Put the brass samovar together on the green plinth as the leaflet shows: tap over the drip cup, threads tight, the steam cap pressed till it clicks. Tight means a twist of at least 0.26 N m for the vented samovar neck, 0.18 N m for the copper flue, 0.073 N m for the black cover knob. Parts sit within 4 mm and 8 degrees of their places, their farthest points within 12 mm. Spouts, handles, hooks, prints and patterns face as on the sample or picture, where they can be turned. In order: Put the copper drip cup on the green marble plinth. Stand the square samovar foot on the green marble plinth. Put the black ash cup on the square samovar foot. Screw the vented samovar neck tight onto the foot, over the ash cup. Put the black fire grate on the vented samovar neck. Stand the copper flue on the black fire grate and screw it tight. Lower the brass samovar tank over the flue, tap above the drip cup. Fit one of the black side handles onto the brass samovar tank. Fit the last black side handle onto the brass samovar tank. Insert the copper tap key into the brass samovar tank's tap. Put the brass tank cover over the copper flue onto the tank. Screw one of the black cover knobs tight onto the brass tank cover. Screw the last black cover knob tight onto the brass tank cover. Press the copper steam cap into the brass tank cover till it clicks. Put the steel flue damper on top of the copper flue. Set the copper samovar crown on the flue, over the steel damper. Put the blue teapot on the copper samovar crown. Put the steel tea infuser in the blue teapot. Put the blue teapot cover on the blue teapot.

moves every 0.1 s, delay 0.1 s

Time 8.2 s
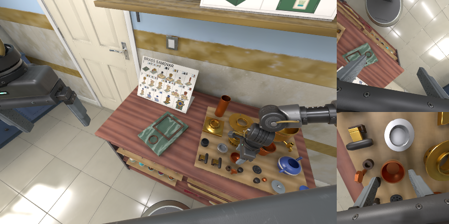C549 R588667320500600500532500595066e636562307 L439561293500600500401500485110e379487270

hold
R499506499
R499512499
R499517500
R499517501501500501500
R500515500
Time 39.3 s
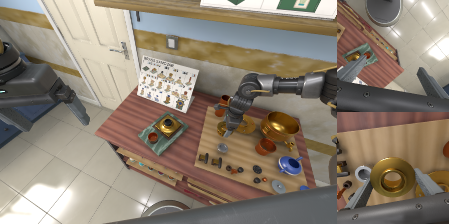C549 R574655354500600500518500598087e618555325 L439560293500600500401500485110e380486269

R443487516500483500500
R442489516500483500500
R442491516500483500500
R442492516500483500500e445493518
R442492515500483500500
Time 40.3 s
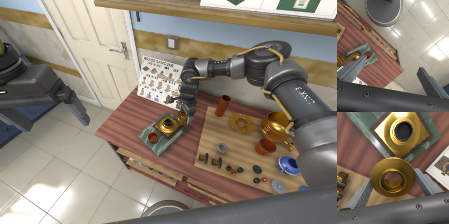C549 R519647369500600500462500592087e567552342 L439561293500600500401500485110e379486269

R453509509500484500500
R466511506500487500500
R478509503501491500500
R490506501
hold
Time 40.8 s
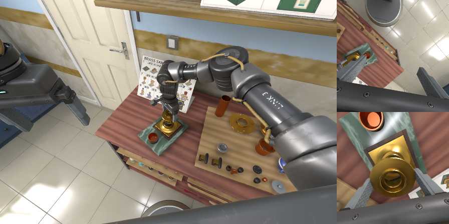C549 R499652372501600500440500580087e544555340 L439561293500600500401500485110e380486269

hold
hold
hold
R500500500
R501503499
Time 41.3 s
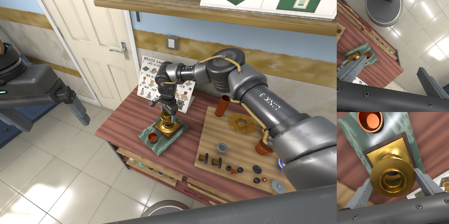C549 R498652372500600501440500580087e543556339 L439561293500600500401500485110e379486269

R501505498
R501506498
R500506499
R500506500
R500506500
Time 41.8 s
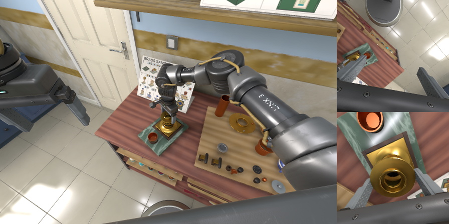C549 R498655372500600501440500580087e542557339 L439561293500600500401500485110e379486269

R500505500
R500505499
R500505500
R500506500
R500506500
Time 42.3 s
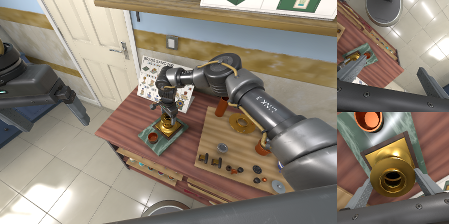C549 R498658372500600501440500580087e542560339 L439561293500600500401500485110e379486269

R500506499
R500505499
R500503499
R500502499
R500503499
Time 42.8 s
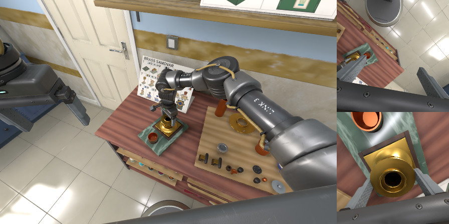C549 R498661372500600501440500580087e541562339 L439561293500600500401500485110e379486269

R500499500
hold
hold
hold
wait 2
R500499500500504500500
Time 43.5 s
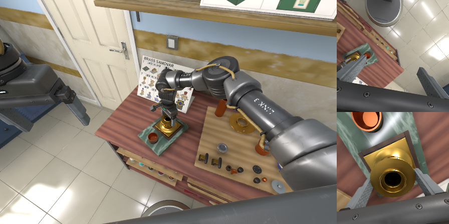C549 R498660372500600501440500580087e541561339 L439561293500600500401500485110e379486269

R500500500500522500500
R500500500499544501500
R500500500499557501500
R500500500499561501500
R500500500500561500500
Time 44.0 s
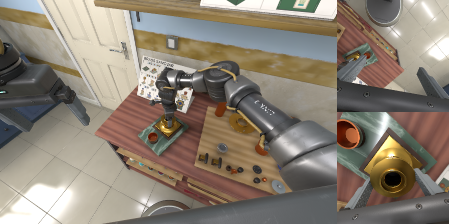C549 R498661372500600500492500600087e542565338 L439561293500600500401500485110e379486269

R500500499500561500500e501509499
R500500499500562500500
R500500499500561500500e500504500
R500500500500562500500e500500500
R500500500500562500500e500498500
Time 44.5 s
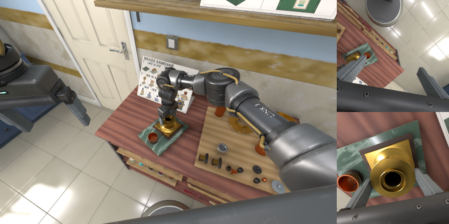C549 R498661372500600500580500560087e543569338 L439561293500600500401500485110e379486269

R500500500500562500500e500500500
R500500500500561500500e499499501
R500500500500562500500e499498501
R501500500500561500500e500499501
R501500500500562500500e500501501
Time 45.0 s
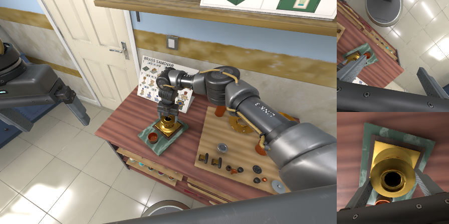C549 R498661372500600500593500463087e543568338 L439561293500600500401500485110e379486269

R501500500500562500500e500501501
R501500500500562500500e500501500
R501500500500561499500e498501499
R501500500500561499500e498501499
R501500500499562500500e500499500
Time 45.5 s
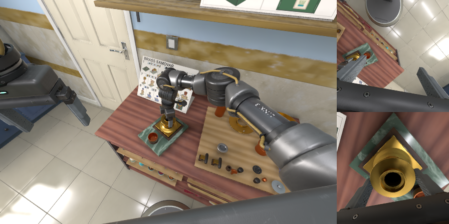C549 R498661372500600500518500402087e543569338 L439561293500600500401500485110e379486270

R501500499499562500500e499498501
R501500499499561500500e500500500
R501500499499562500500e500501500
R501500499499562500500e499501500
R501500499499562500500
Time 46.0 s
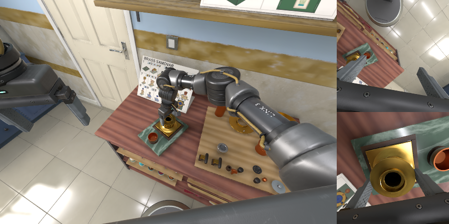C549 R498661372500600500433500426087e543569338 L439561293500600500401500485110e379486269

R500500499499559500500
R500500499499548500500
R500500499500534500500e499504500
R500500499500521500500
R500501499500512500512
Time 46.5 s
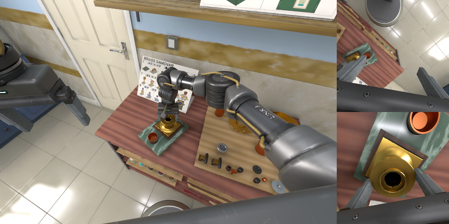C549 R498661372500600500400500505087e543572337 L439561293500600500401500485110e379486269

hold
hold
R500500500500500500500
R500499500500496500500
R500499500500478500500
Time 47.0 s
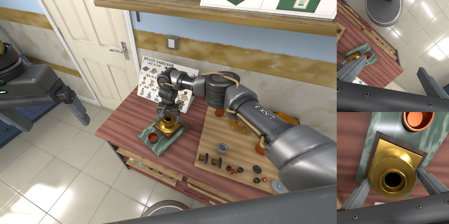C549 R498661372500600500401500513099e543572337 L439561293500600500401500485110e379486269

R500499500500456500500
R500500500500442500500
R500499500500439500500
R500500500500439500500e497485502
R500499500500439501500
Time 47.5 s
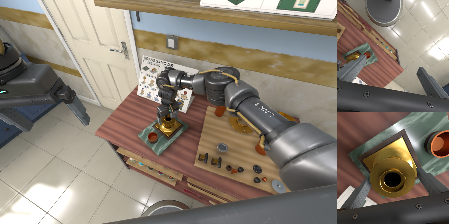C549 R498661372500600500420500440099e543569338 L439561293500600500401500485110e379486269

R500500500500439500500
R500499500500438500500
R500500500500438500500
R500499500500439500500e494484501
R500500499500439500500
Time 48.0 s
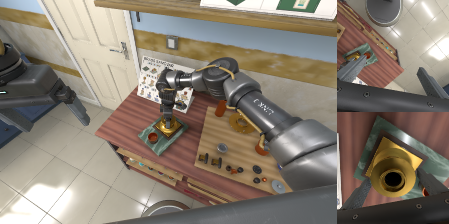C549 R498661372500600500509500400099e541562339 L439561293500600500401500485110e379486269

R500499500500439500500e497493500
R500500500500438500500e500501500
R500500500500439501500
R501500500500439500500e501500500
R501499500500439500500e501499500
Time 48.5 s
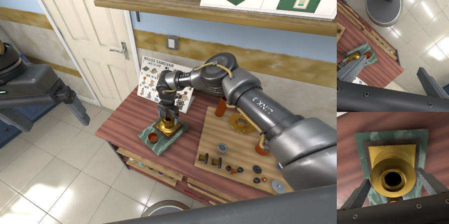C549 R498661372500600500589500455099e540559339 L439561293500600500401500485110e379486269

R500501500500438500500e500503500
R500500500500438500500e500501500
R500500500500439500500e500501500
R500500500500438500500e500502500
R501500500500438500500
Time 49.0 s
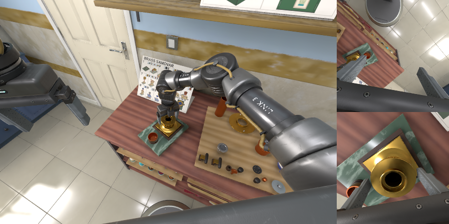C549 R498661372500600500585500552099e540559339 L439561293500600500401500485110e379486269

R500500500499438500500e499499499
R500499500500439500500e500500500 Le500500500
R500500499500439501500e503502501
R500499500500439501500e501500501
R501501500499438500500e499501499
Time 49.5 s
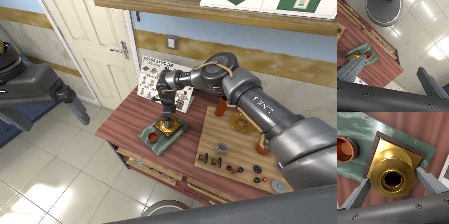C549 R498661372500600500500500600099e540559339 L439561293500600500401500485110e380487269

R500500500500439500500
R500499500500442500500
R500500499500454500500
R500499500500470500500
R500500500500485500500e500500499
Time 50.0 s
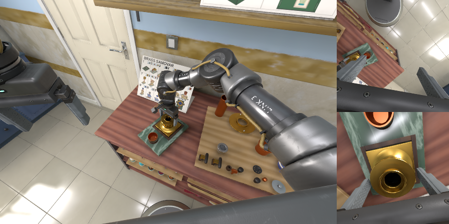C549 R498661372500600500422500563099e538556338 L439560293500600500401500485110e380486269

hold
hold
R500500500500501500478
hold
hold
hold
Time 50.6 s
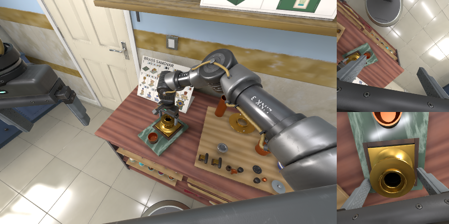C549 R498661372500600500417500556099e538556338 L439561293500600500401500485110e379486269

hold
R501500500
hold
hold
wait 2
R500500500500521500500
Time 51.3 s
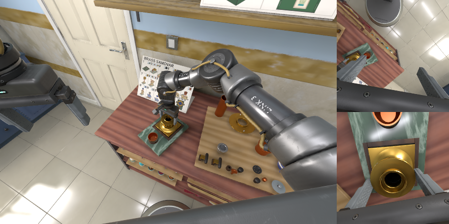C549 R498661372500600500417500556088e538556338 L439561293500600500401500485110e379486269

R500500500500543500500
R500500500500558500500
R500500500501559500500
R500500500501559500500
R500500500501559500500
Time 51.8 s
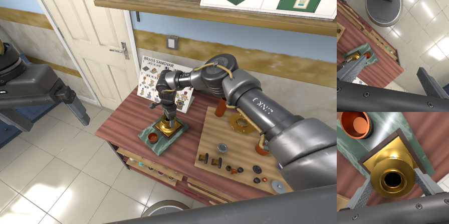C549 R498661372500600500468500595088e540560338 L439561293500600500401500485110e379486269

R500500500501558500500
R500500500501558500500
R500500500501559500500
R500500500501560500500
R500500500501559500500e502506500
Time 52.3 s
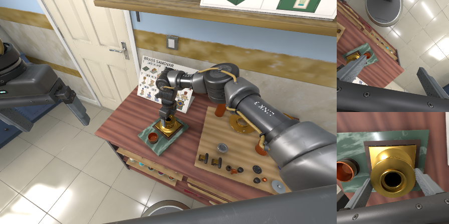C549 R498661372500600499552501586088e542567338 L439561293500600500401500485110e379486269

R500500500501559499500
R500500500500558499500e499502498
R500500500500559499500e498500499
R500500500500559499500e499497499
R500500500500560499500
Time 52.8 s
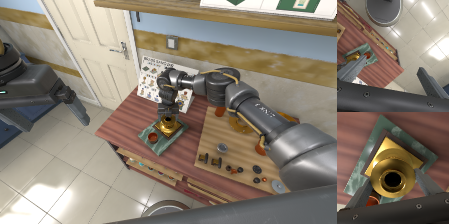C549 R498661372499600500600501496088e543569338 L439561293500600500401500485110e379486269

R500500500500559499500e498500499
R500500500500559499500e497499499
R500500500500558499500e497498499
R500500500499559500500e498500500
R500500500499559500500e497500500
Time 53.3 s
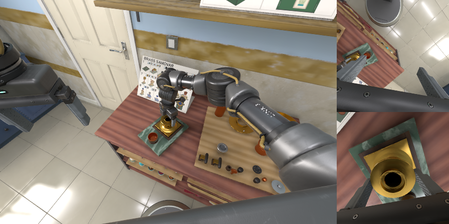C549 R498661372500600501552501415088e543569338 L439561293500600500401500485110e379486270

R500500500499559500500e499499499
R500500500499559500500e499499499
R500500500499559500500e499499499
R500500500500558500500
R500500500500559500500e500502499
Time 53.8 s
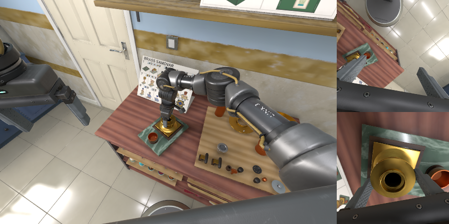C549 R498661372500600500459500409088e543569338 L439561293500600500401500485110e379486270

R500500500500559500500e501499499
R500500500500557500500
R500500500500546500500
R500500500500534500500
R500500500500521500500
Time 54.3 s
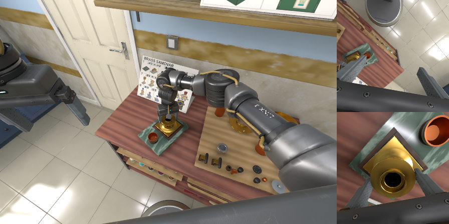C549 R498661372500600500403500478088e543571338 L439561293500600500401500485110e379486269

R500500500500512500511
hold
hold
hold
R500500500500496501500
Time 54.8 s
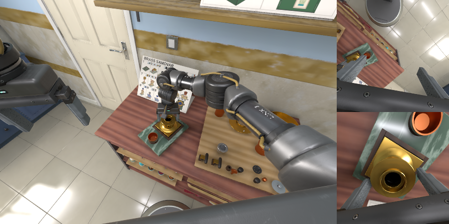C549 R498661372500600500400500498099e543572337 L439561293500600500401500485110e379486269

R500500500500477501500e502492502
R501500500500456500500
R500499500500442500500
R500499500500439500500
R500499500500439500500
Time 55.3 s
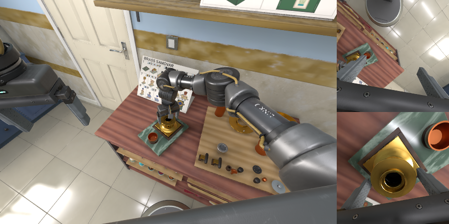C549 R498662372500600500412500453099e543569338 L439561293500600500401500485110e379486269

R500500500500439500500
R500500500500439500500e495484501
R500500500500439500500
R500500500500438500500
R500500499500438500500
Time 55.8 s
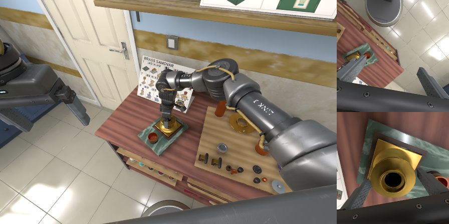C549 R498661372500600500493500400099e541562338 L439561293500600500401500485110e379486269

R501499500500438500500e500493499
R501499500500439500500
R500500501500438500500e500500499
R500500500500439500500e500502500
R500501499500438500500e502503500
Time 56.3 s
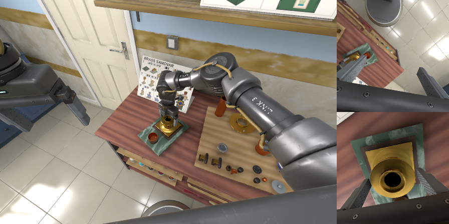C549 R498661372500600500581500441099e539559338 L439561293500600500401500485110e379486269

R500499500500438500500e502500499
R500500500500439500500e501500499
R500499500500438500500e501500500
R501500500500438500500e500500501
R500500500500439500500e500499500
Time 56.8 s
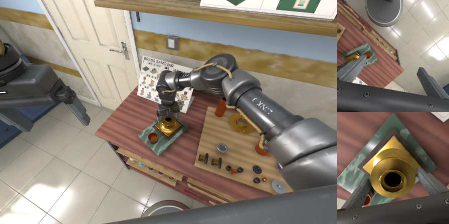C549 R498661372500600500596500529099e540560339 L439561293500600500401500485110e379486269

R500500500500439500500e500499500
R500500500500439500500e500499500
R500499500500438500500e501499500
R500500500499438500500e499500499
R500500500499438500500e500502499
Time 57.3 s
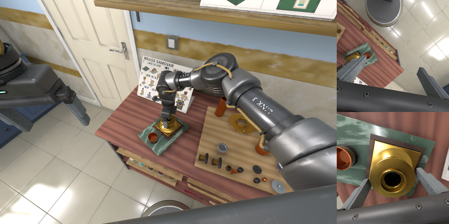C549 R498661372500600500516500599099e540559339 L439561293500600500401500485110e379486269

R500500500500438500500
R500500500500438500500
R500500500500441500500
R500500499500454500500
R500499500500471500500
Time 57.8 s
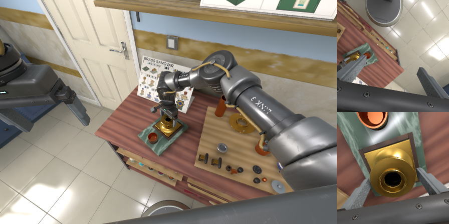C549 R498662372500600500425500566099e538556338 L439561293500600500401500485110e379486269

R500500500500486500500
Re502502499
hold
R501500500500500500478
hold
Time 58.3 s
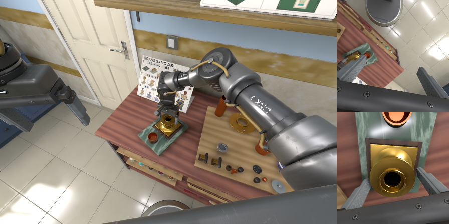C549 R498661372500600500410500543099e537555338 L439561293500600500401500485110e379486269

hold
hold
hold
hold
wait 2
R500500499500523500500
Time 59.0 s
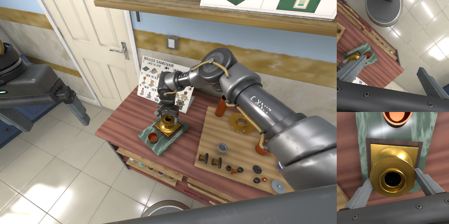C549 R498661372500600500410500543089e537555338 L439561293500600500401500485110e379486269

R500500499500545500500
R500500499499559500500
R500500499499560500500
R500500499500561501500
R500500499500561500500
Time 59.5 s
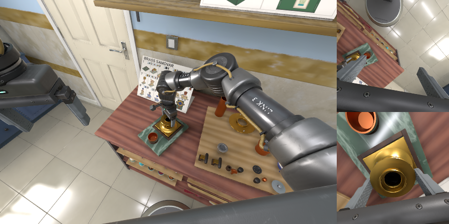C549 R498661372500600500455500589089e540560338 L439561293500600500401500485110e379486269

R500500499500561500500
R499500499500561500500
R499500500500561500500
R499500500500560500500
R499500500500561500500
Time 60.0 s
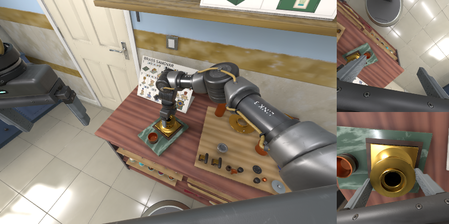C549 R498662372500600500552500586089e542566338 L439561293500600500401500485110e379486269

R499500500500561500500e502508498
R500500500500560500500e501501500
R500500500500560500500e499498501
R500500500500561500500
R500500500500561500500e499500501
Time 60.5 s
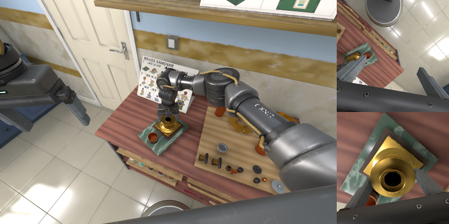C549 R498662372500600500600500502089e543569338 L439561293500600500401500485110e379486270

R500500500500561500500e499499501
R500500500500560500500e499498501
R500500500500561499500e498501499
R500500500500561499500e497500499
R500500500500561500500e498498501
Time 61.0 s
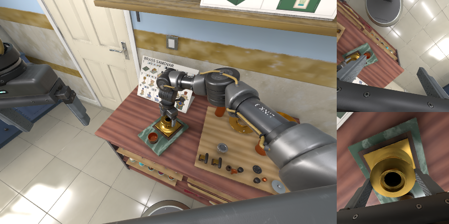C549 R498662372499600500556500417089e543570338 L439561293500600500401500485110e379486269

R500500500499561500500
R500500500499561500500e498501500
R500500500499561500500e498501500
R501500500499561500500e499499500
R501500500499559500500e499500500
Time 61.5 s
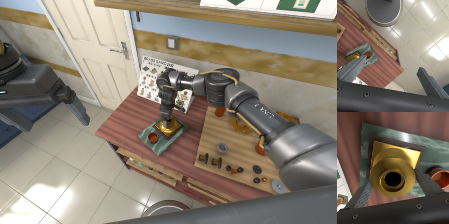C549 R498662372500600500460500408089e543570338 L439561293500600500401500485110e379486269

R501500500499548500500
R500500499499534500500
R500500499499521500500e498498500
R500500499499511500511
R500500499499505500500
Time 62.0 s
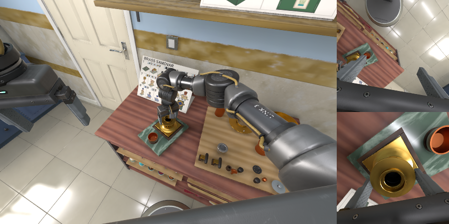C549 R498662372500600500410500457089e542570338 L439561293500600500401500485110e379486269

hold
R500500500500500500500
hold
hold
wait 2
R500500500500480500500
